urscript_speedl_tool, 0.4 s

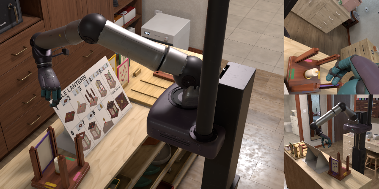R -365 988 1278, -21 97 -11, 57 3 -82, 28, tips 15 25 124, 24 68 125, 6 68 125, -10 40 66, -21 39 59. Base. Camera 2148, 0 60 80, 100 0 0

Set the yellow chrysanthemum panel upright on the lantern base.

speedl(in_tool([0.069, -0.071, -0.035, 0.13, 0.16, 0.67]), a=5)
rq_move(180)
set_thumb([0.000, 0.000, 0.000])
set_index([0.000, 0.000, 0.000])
set_middle([0.000, 0.000, 0.000])
set_ring([0.000, 0.000, 0.000])
set_little([0.000, 0.000, 0.000])
set_base([0.000, 0.000, 0.000])
